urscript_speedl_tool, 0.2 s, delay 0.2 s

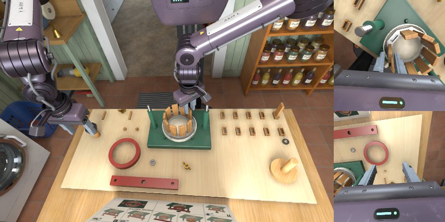R -337 485 312, 0 100 0, -99 0 11, 65. L 28 598 461, 0 100 0, -86 0 -52, 22. Base. Camera 728, -9 79 61, 99 11 0

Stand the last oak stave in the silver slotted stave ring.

speedl(in_tool([0.000, 0.000, 0.000, 0.00, 0.00, 0.00]), a=5) # right
rq_move(104) # right
speedl(in_tool([0.051, -0.099, -0.130, 0.00, 0.01, 0.18]), a=5) # left
rq_move(204) # left
set_base([0.000, 0.000, 0.00])
